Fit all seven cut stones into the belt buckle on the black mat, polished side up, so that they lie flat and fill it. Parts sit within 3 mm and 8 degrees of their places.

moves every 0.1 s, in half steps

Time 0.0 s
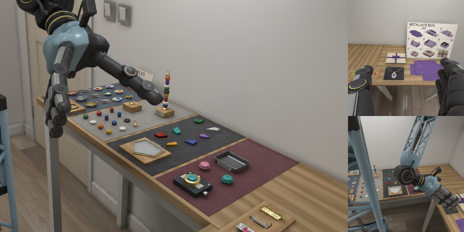C523 R476561393557549434424500435152t500408676i530590678m500590678r470590678e505434446

hold
Ri500503499r500503499
Ri500513494r500513494
Ri500520490r500520490
Ri500528482r500528482
Ri500522485r500522485
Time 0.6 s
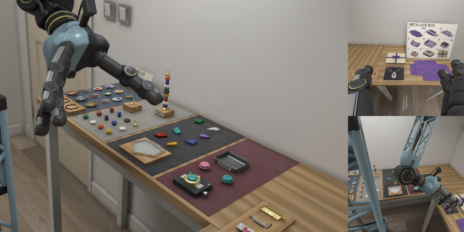C523 R476561393557549434424500435152t500407676i530614666m500590678r470614666e505434446

Ri500515489r500515489
Ri500507494r500507494
hold
Ri500502498r500502498
Ri500504496r500504496 B495500500
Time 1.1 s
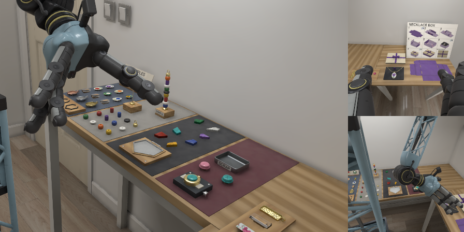C523 R476561393557549434424500435152t500407676i530622660m500590678r470622660e505434446

B482500500
B466500500
Ri500503497r500503497 B458500500
B462500500
Ri500503497r500503497 B476500500
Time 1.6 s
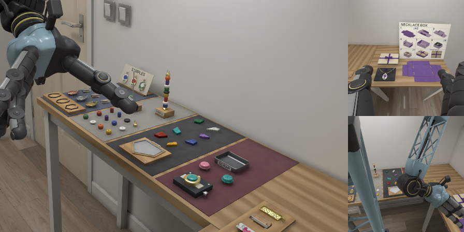C523 R465561379557549434424500435152t500407676i530621660m500590678r470621660e496434434

hold
hold
Ri500503497r500503497
hold
hold
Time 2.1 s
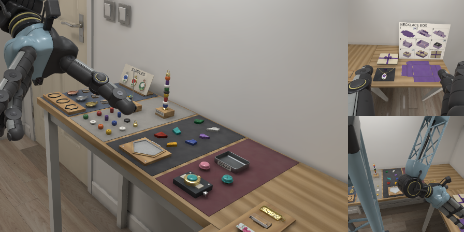C523 R465561379557549434424500435152t500407676i530620661m500590678r470620661e495434432

Ri500503497r500503497
hold
Ri500503497r500503497
Ri500503497r500503497
Ri500503497r500503497
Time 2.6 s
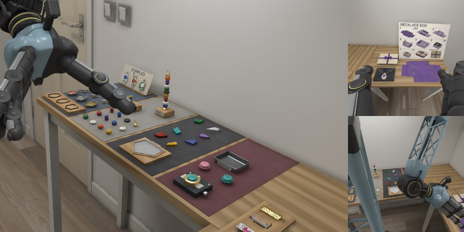C523 R465561379557549434424500435152t500407676i530618663m500590678r470618663e494434432

R502498502498500504500t500502500i500507494m500499500r500507494
R506490510493498522500t500505500m500495500
R511480522486498544500t500508500i500507494m500492500r500507494
R519472533482496553500t500510500m500490500e509406620
R521472537484494555500t500510499m500490499
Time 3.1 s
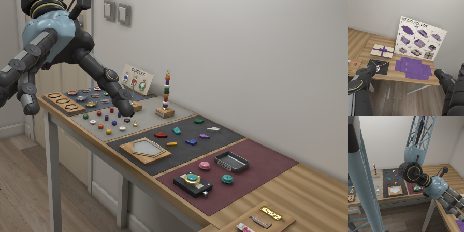C523 R468557384543557430430472434140t500417676i530625657m500580679r470625657e497423448

R517474535486492554500t500509499m500489499
R519474537488490550500t500507500m500489500
R522474543490490548500t500506500m500489500
R522474543492490546500t500506500m500489500
R522476543494486542500t500507500m500489500
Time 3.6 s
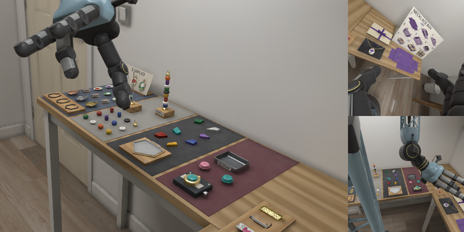C523 R472551394525565428455442433112t500428676i530625657m500563678r470625657e494407481

R522476545496484540500t500508500m500489500
R524476547496484540500t500508499m500489500
R526476553497482538500t500509499m500488500
R528476557499480536500t500509500m500488495
R528474559501478536500t500509500m500488490
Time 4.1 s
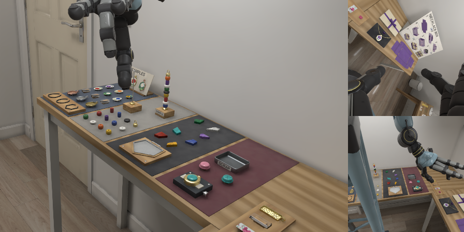C523 R478545407515570430488431429083t500439676i530625657m500545675r470625657e486399511

R530472561501476536500t500509500m500489485
R533470573503470536500t500510500m500490487
R539468584505466538500t500509499m500490492
R546464596509458538500t500510494m500496496
R554460610511450538500t500511489m500497499
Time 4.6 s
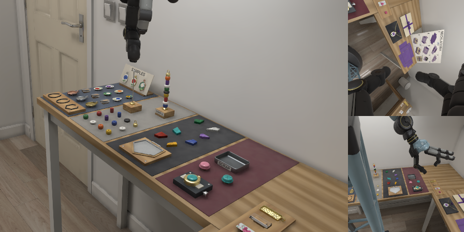C523 R485539422510575434522434428055t500453673i530625657m500531660r470625657e471395537

R500502502500500502500t500511485m500498500
R502500502t500511487
Rt500509492m500499500
Rt500499503i500498501m500496498r500498501
Rt500496505i500496504r500496504
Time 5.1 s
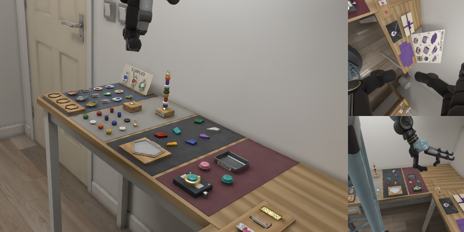C523 R485539422510575435523434428040t500465660i530623658m500528659r470623658e471396537

Rt500498504i500495504m500495498r500495504
Rt500505499i500492506m500491497r500492506
Rt500503495i500503497m500503501r500503497
R500506500t500504495e500504496
R500516500t500502497e500514496
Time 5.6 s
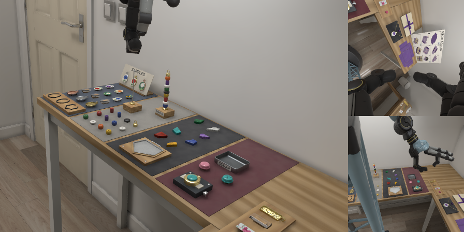C523 R485540422510575435523434428037t500467658i530623658m500527659r470623658e471396537

R500528500t500502499e500526498
R500538500e500536500
R498548500e502546498
R498556500e506554498
R500554500e506552498
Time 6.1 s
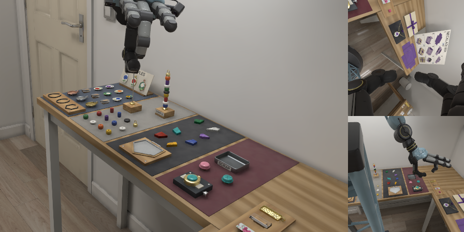C523 R485552422510575434523434428037t500468658i530624657m500529659r470624657e472406536

R500546500e502546498
R500542500e500542498
R500542500e500542498
R500542500e500542500
R500542500e500542500
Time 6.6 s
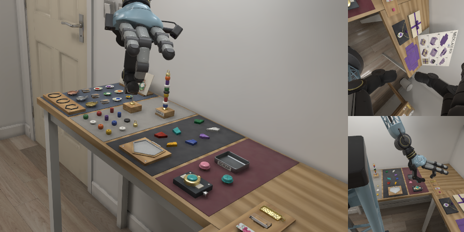C523 R485563422510575434523434428037t500468658i530624657m500529659r470624657e472418536

R500540500e500540500
R500538500e498540500
R500540500e498540500
R500542500e500542500
R500542500e502542498
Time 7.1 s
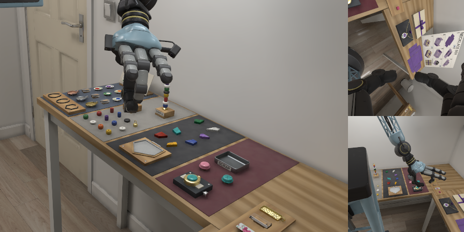C523 R485574422510575434523434428037t500468658i530624657m500529659r470624657e472428536

R500538500e500538500
R498540500e500540500
R498540500e498540500
R500542500e500542500
R500540500e498540500
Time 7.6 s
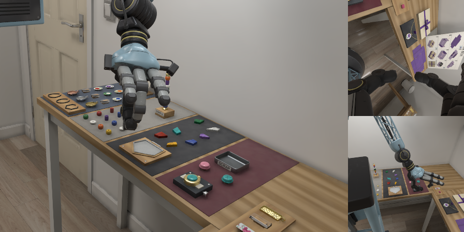C523 R485585422510575434523434428037t500468658i530624657m500529659r470624657e472439536

R500536500e496538502
R500526500e490530502
R500514500e492518502
Re498506500
R500502500
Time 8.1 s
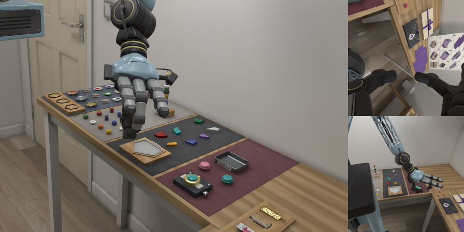C523 R485589422510575434523434428037t500468658i530624657m500529659r470624657e470445537

hold
hold
hold
R506488512506488508500
R513478527513474519500
R518468541517464523500
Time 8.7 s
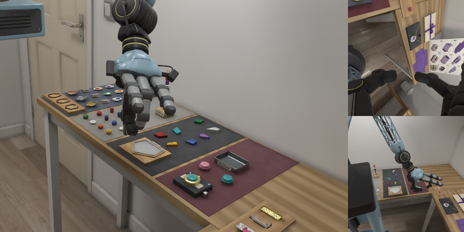C523 R486587425511578438533439428037t500468658i530624657m500529659r470624657e468439534

R522466551519458525500
R531462567519452523500
R537460579519448521500
R542458594519442519500
R548458606517438517500
